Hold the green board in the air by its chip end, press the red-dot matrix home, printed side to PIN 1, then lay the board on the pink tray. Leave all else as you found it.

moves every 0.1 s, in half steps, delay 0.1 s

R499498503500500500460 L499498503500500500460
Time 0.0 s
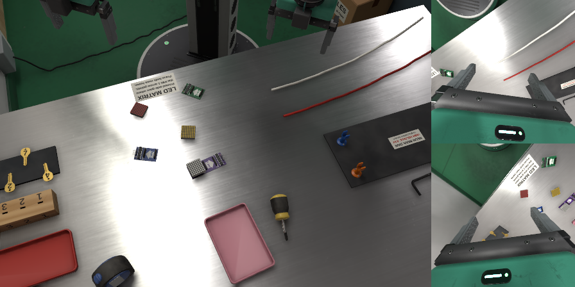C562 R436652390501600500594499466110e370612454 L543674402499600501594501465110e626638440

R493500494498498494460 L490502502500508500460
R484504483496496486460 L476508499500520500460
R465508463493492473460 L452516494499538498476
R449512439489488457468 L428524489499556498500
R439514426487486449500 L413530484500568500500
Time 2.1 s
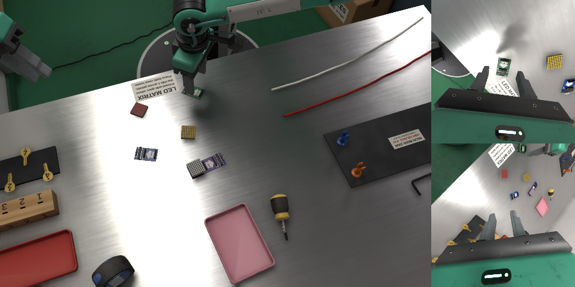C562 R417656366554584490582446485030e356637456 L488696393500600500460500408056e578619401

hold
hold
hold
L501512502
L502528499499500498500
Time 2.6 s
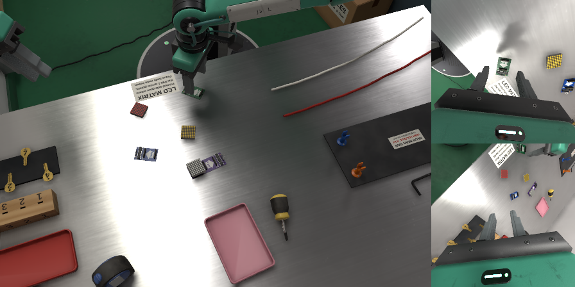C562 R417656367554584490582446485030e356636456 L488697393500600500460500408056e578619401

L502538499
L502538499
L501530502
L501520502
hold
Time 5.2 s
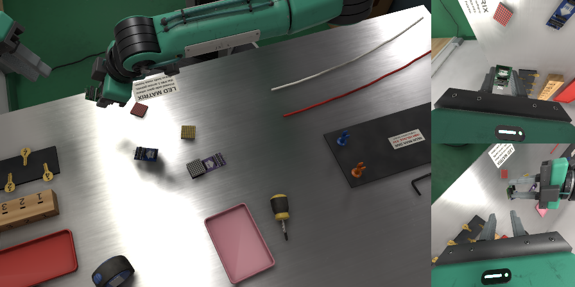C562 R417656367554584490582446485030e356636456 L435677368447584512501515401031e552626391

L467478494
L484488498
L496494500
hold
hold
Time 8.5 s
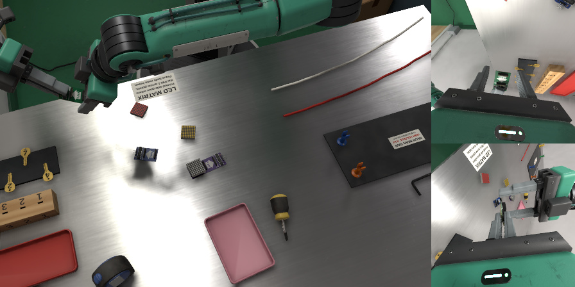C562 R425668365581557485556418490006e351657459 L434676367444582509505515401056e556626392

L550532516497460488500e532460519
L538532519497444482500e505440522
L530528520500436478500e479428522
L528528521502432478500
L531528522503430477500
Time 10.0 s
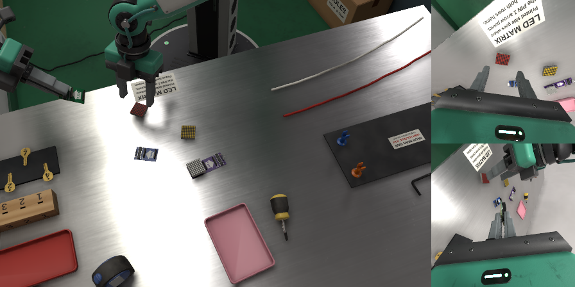C562 R425667365581557485557418490006e351657459 L455693377491597476593500463056e544599402

L498530505e494532481
L497542503e497548473
L499544503
L499536503
L499522503
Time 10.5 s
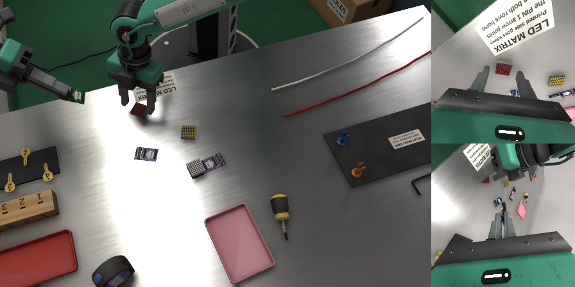C562 R425668365581557485557418490006e351657459 L454703378491597476593500463056e542607398

hold
hold
hold
L501498502501500502460
L501498502500500500460
L503500501500500500460
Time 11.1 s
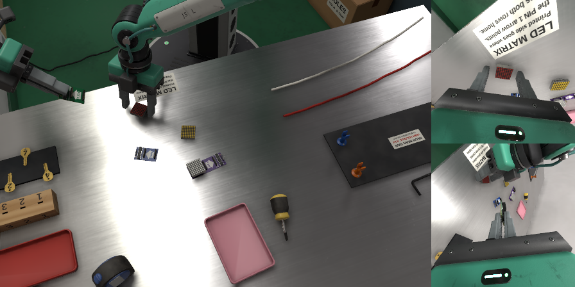C562 R425667365581557485556418490006e351657459 L454705378490597476593500463039e542608397

L501498502500500500469
hold
hold
L501492502
L501478502
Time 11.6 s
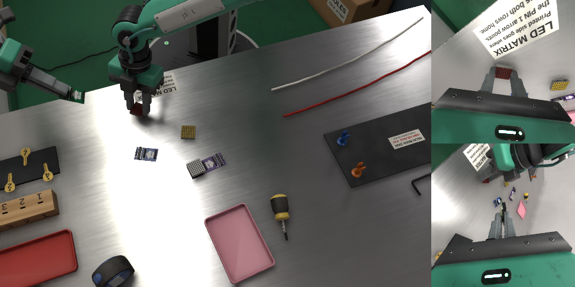C562 R425667365581557485556418490006e351657459 L454705378491597476593500463031e542608397

L502460499497504503500
L500444496493514505500
L495440489489528509500e535486511
L490444482483542516500e551496509
L488450477481552523500e568516502
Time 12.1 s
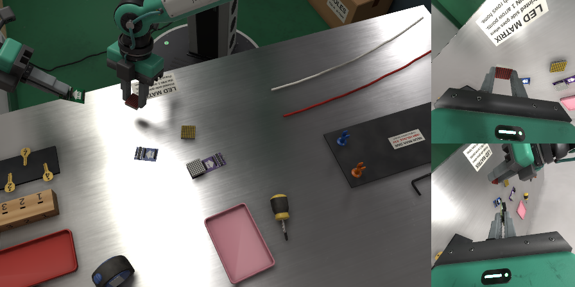C562 R425667365581557485556418490006e351657459 L453691375478593472583503445031e551604400

L487452475481558527500e579536497
L488454477484560530500e580552495
L488454481487562531500e577568492
L487454484492562532500e564582488
L485454485495562535500e550596484
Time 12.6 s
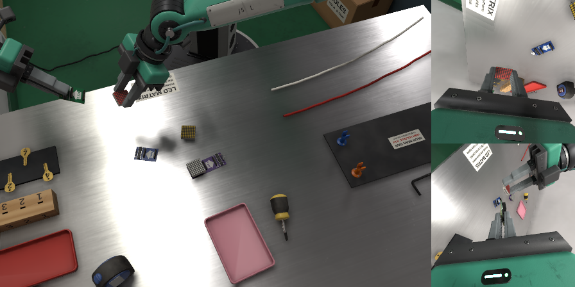C562 R425667365581557485557418490006e351657459 L449679370440578484539511408031e572618399

L481452486498554531500
L474452489499542524500
L460454493501528517500
L448456496499514509500
L451462497
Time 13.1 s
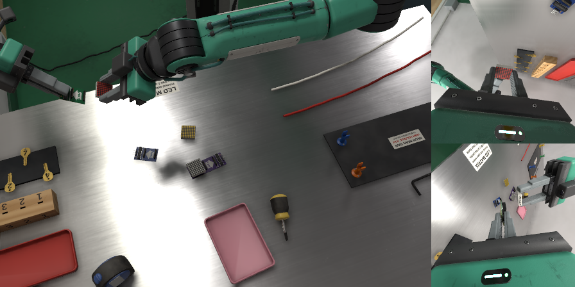C562 R425668365581557485557418490006e351657459 L440666366424564507504515401031e570633394

L462474498
L478484500
hold
hold
hold
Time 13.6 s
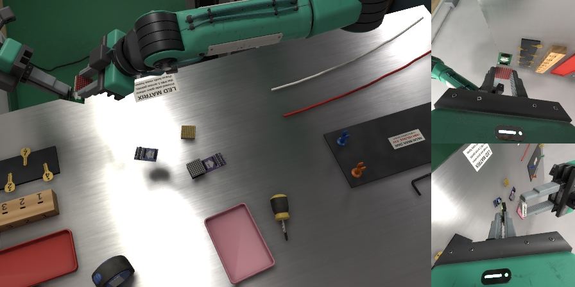C562 R425667365581557485557418490006e351657459 L435663365424564507504515401031e565631393

R501498502 L494506502
L488514503e485502495
L484520504
L486518504
L488516503
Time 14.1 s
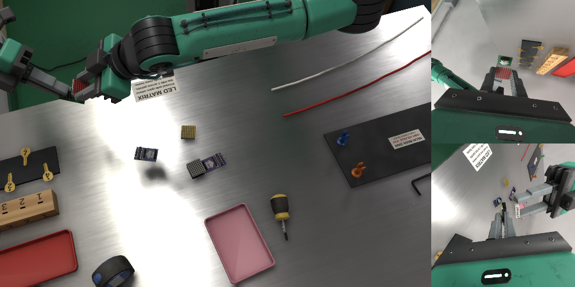C562 R425667365581557485557418490006e351657459 L432667366424564507504515401031e562632392

L493510503
L497506503
L499502503
L499500503
hold
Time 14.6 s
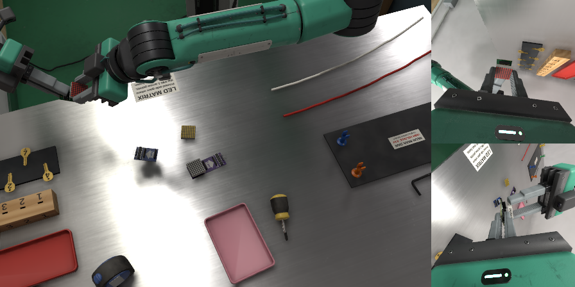C562 R425667365580557485557418490006e351657459 L430669366424564507504515401031e561632391

hold
hold
L504494500
L507490501500498500500
L507492501504494498500
L505496502506490498500
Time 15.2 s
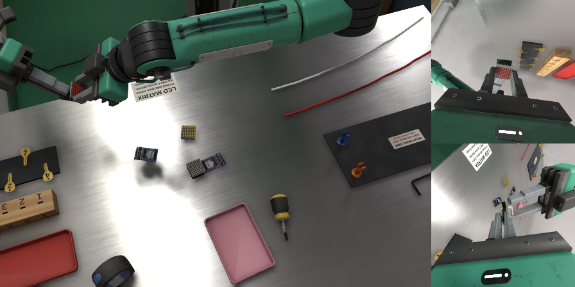C562 R425667365581557485557418490006e351657459 L431668366424564507505516401031e562632392

L503498503
hold
hold
hold
L500498504501500502500
L498498505503500501500
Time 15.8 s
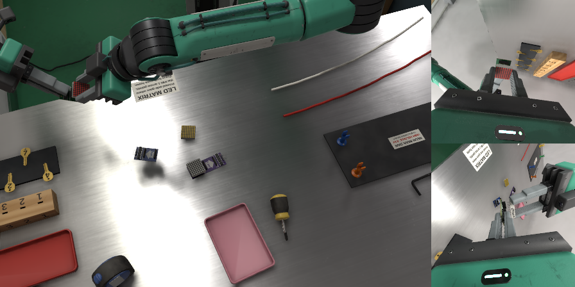C562 R425667365581557485557418490006e351657459 L432668366424565505508518402031e563631392

L497500503
L497502503
L497502503
L497504503
hold
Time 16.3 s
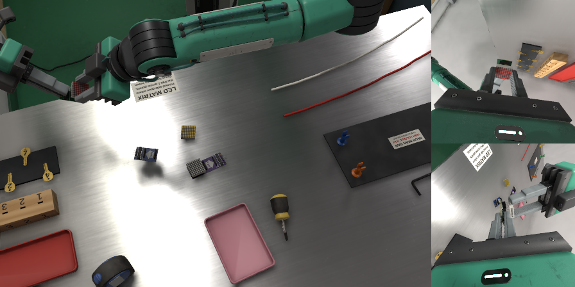C562 R425668365580558485557418490006e351657459 L431668366424564506508519402031e562632392

R502496504500500500500
hold
L499500503
hold
L497502503498498501500
L497504503499498503500
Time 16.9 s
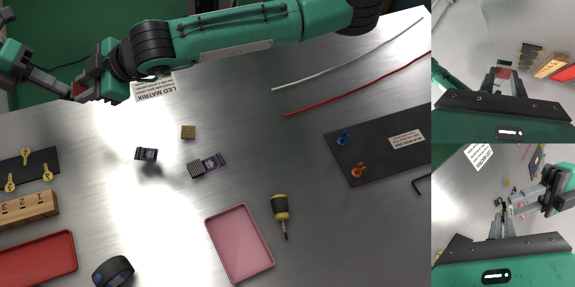C562 R425668365580558485557419490006e351657459 L431669366424564506508519402031e562632392

L494506502500500504500
L493510503500500504500
L493512503500498504500
L491512504500498504500e492506497
L491514504500498504500
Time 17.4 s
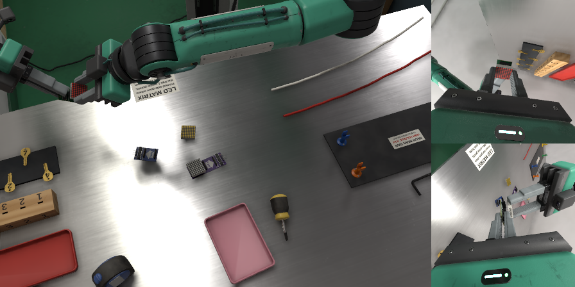C562 R424668365579559486558420490006e351657459 L430670366421561505509519402031e563634392

L489514505500498504500
R510490502 L489516505500498504500
L489518505500500504500
L489518505500500504500
L489514505
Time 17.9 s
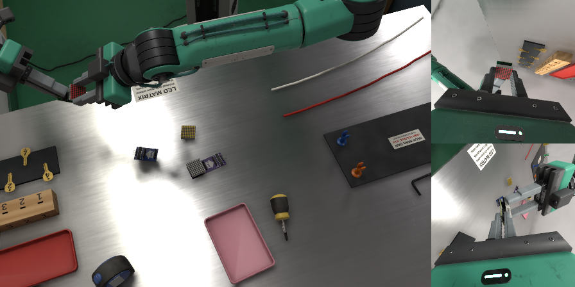C562 R424669365578560485559420490007e351656459 L429672366418557504508519402031e564636391

hold
hold
L492512506500500496500
L492512506500500494500
L493508505501500493500
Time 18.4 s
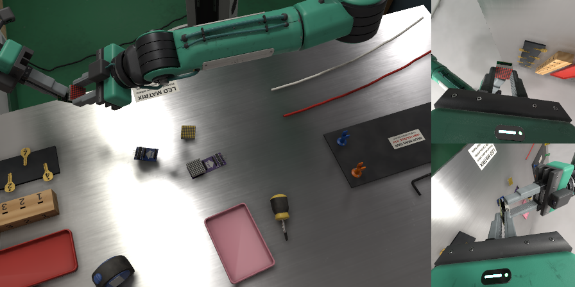C562 R424669365578561486560420490007e351656459 L429672366418557504509519402031e563636391

L497502503501502491500
L502496504500502489500
L505492502500502489500
L505490502501502491500
L504492500501502493500
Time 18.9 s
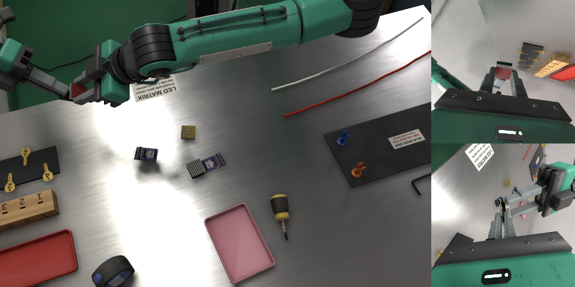C562 R425667365580558485557419490006e351657459 L430670366423563505509519402031e562632392

L503494501
hold
hold
hold
R501500502498500501524 L501498502
R499500503 L499500503499498503500
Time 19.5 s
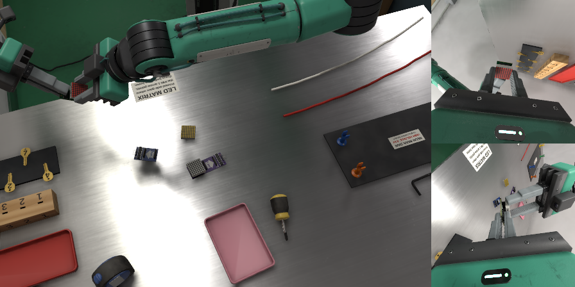C562 R425667365580558485557418490007e351657459 L430669366424565506508519402031e561632392

R491492504
R481482506 L502500504
R466472508 L508504503
R458468509 L517510504
R464472508 L536516498499500498500e524506505
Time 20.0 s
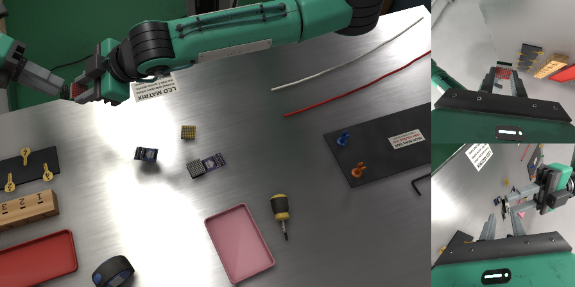C562 R420663366580558485557418491030e349655461 L431670366424564505509519402031e563633392

R477480507 L555520486500498494500
R489488505 L575520462497496488500
L586520442498492484500e532504510
L593516427498490479500e529496512
L597514421497490477500e522492510
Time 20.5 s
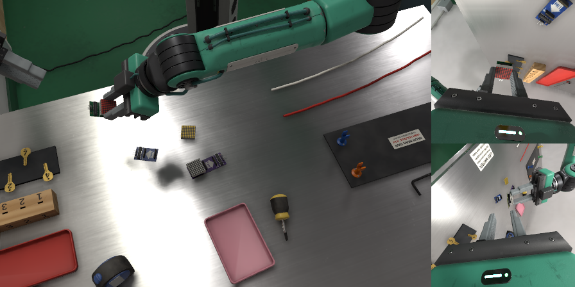C562 R415660367580558485557418491030e348654462 L449676356430571501515516402031e574633395

L597514421497490477500e516494508
L599514420497490477500e511496506
L599514420497490477500e503500501
L597514421497490477500e495498498
L597514421500488478500e490498496
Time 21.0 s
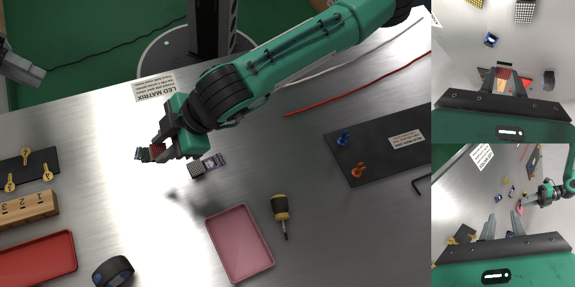C562 R415660367580558485557418491030e348654462 L473680335445583494525510404031e577632397

L597514421500488478500e482498492
L598514422499490477500e476502490
L598512422499490477500e465502484
L594516424500490478500e458506483
L586520430500490480500e450514480
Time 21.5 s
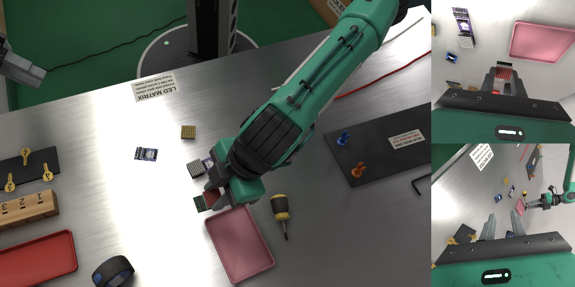C562 R415660367580558485557418491030e348654462 L503685310465593489537503407031e572632395

L565528447500492485500
L541534468500496489500
L518534486500498494500
L506524498
L499512503
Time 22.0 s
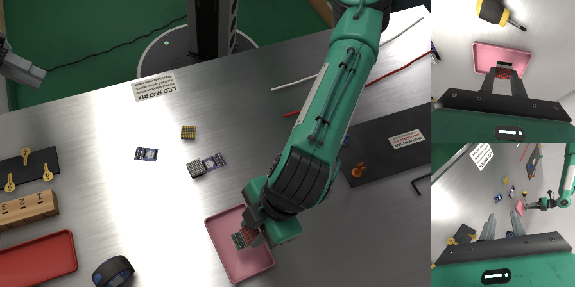C562 R415660366580558485557418490030e348654462 L516694299476596489541500409031e566636392

hold
hold
hold
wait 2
L500496504
hold
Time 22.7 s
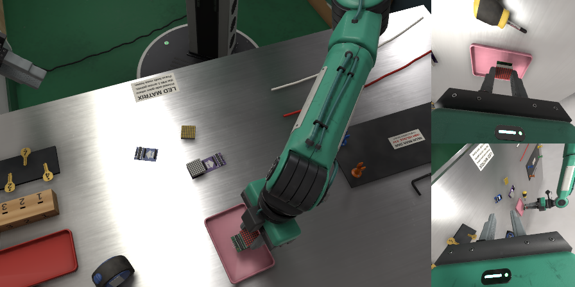C562 R415660367580558485557418491030e348654462 L515695299476596488541499409031e567637392

L500496504
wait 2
L495506504
L490516506
L486522508
L488524507
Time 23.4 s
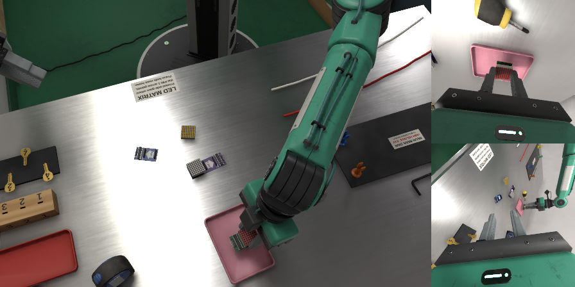C562 R415660367580558485557418491030e348654462 L514696300476596488541499409031e567637392

L493522505
L497516503
L499508503
L499504503
Le488500496
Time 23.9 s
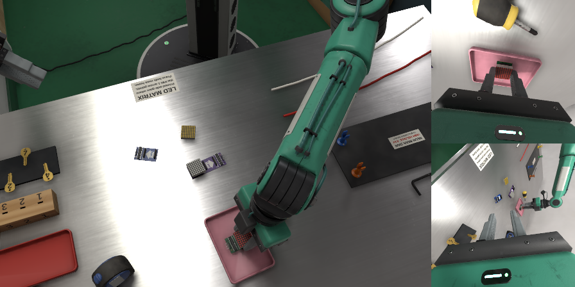C562 R415660367580558485557418491030e348654462 L513702301476596488541499409031e567640392

hold
hold
L501500502499500498519
hold
hold
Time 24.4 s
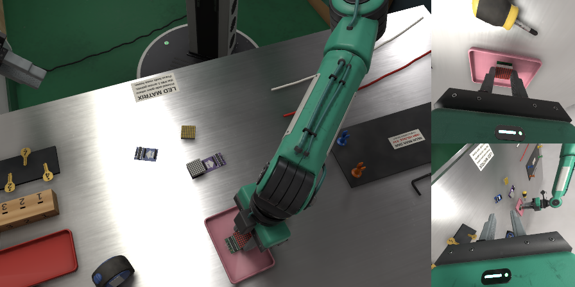C562 R415660367580558485557418491030e348654462 L513703300476596488541499409050e566639392

L500496504
L500494504
L500484504
L499472503
L499450503
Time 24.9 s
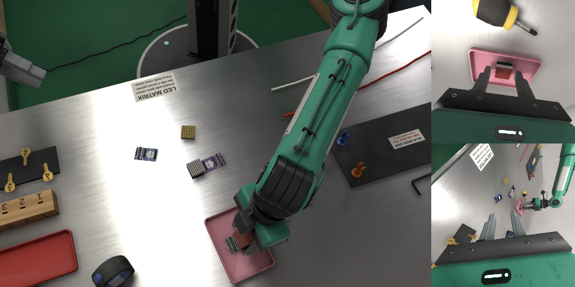C562 R415660366580558485557418491030e348654462 L513701301476596488541499409050e566638392

L500432504
L500422504e486472502
L500426504e480470500
L499442503e480478500
L499464503e485492500
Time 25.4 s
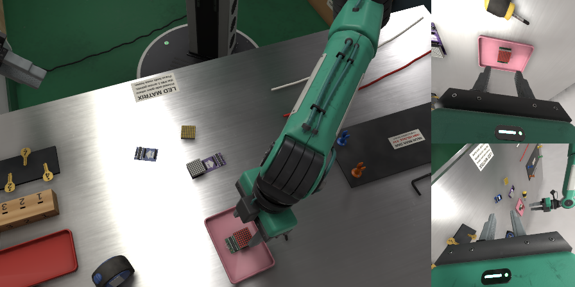C562 R415660367580558485557418491030e348654462 L513683301476596488541499409050e565630393

L499482503e486498497
hold
hold
hold
hold
hold
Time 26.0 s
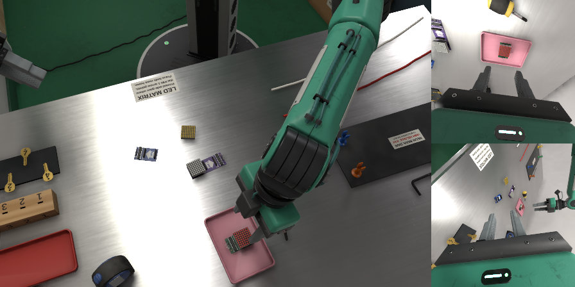C562 R415660367580558485557418491030e348654462 L513680301476596488541499409050e565629393

L502498504
hold
hold
hold
L499498503
hold
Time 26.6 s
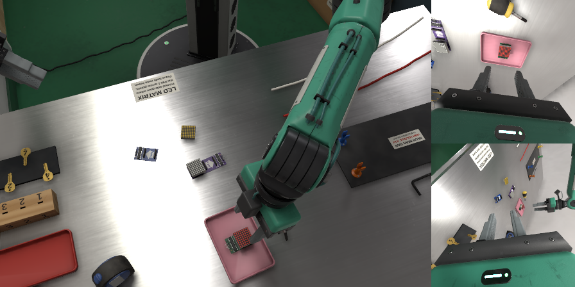C562 R415660367580558485557418491030e348654462 L513680301476596488541499409050e565629393

hold
hold
hold
hold
hold
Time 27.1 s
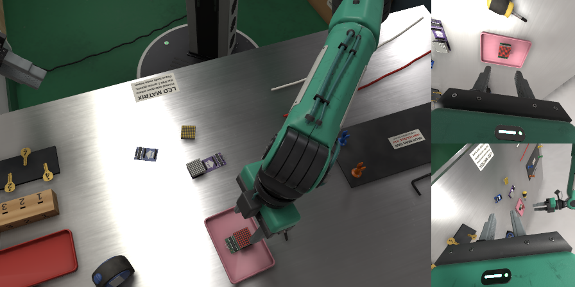C562 R415660367580558485557418491030e348654462 L513680301476596488541499409050e565629393

done
